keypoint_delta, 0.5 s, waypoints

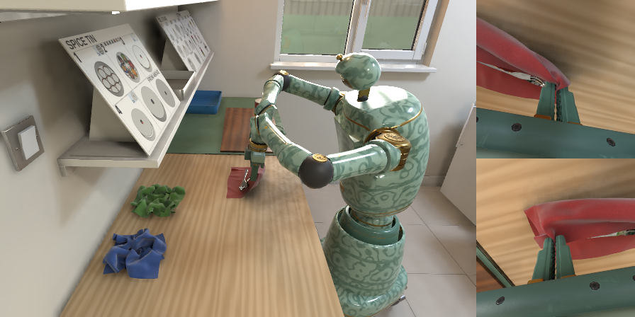R 88 598 1140, -13 99 0, -7 -1 -100, 4. L 69 595 969, -9 100 1, -1 1 -100, 5. Base. Camera 676, 1 47 88, 100 -2 0

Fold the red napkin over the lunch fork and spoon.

R548496499478497498479497507 L539494499500500505500500496 B500500500
